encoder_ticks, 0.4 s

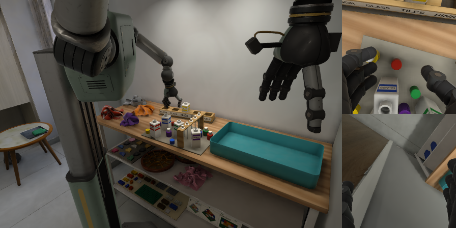R joints -27 141 26 98 -70 41 40, 516 -383 511, 0 0 -100, 0 100 0, 126, tips 0 -75 145, 23 74 147, 0 74 147, -23 74 147. L joints 70 100 -109 122 -51 -34 -99, 282 545 159, 13 27 -95, 91 -40 1, 62, tips 0 41 145, 23 -39 147, 0 -39 147, -23 -39 147. Torso joints 926. Base. Camera 289 -753 670, -2 91 -41, 100 0 -5
1742,3651,2339,3164,1256,2520,2500,126,0,-75,145,23,74,147,0,74,147,-23,74,147,2850,3185,806,3438,1462,1666,925,62,0,41,145,23,-39,147,0,-39,147,-23,-39,147,926,0,0,2048

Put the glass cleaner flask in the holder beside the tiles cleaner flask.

1741,3651,2340,3164,1257,2519,2500,126,0,-75,145,23,74,147,0,74,147,-23,74,147,2886,3217,777,3480,1414,1820,958,63,0,42,145,23,-39,147,0,-39,147,-23,-40,147,926,0,0,2048
